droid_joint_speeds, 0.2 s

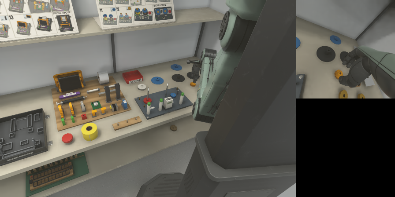R joints 18 11 101 2 -75 -3, 624 -152 61, 0 0 -100, 97 -26 0, 42, tips 19 25 149, 31 86 150, 8 87 150, -13 49 79. Torso joints 627. Base. Camera -332 297 747, 74 -11 -67, -10 -99 6

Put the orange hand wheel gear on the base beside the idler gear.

[0.00, -0.06, -0.04, 0.00, 0.13, -0.06, 0.63, 0.000, 0.000, 0.000, 0.000, 0.000, 0.000, 0.000, 0.000, 0.000, 0.000, 0.000, 0.000, 0.000, 0.000, 0.000, 0.00]
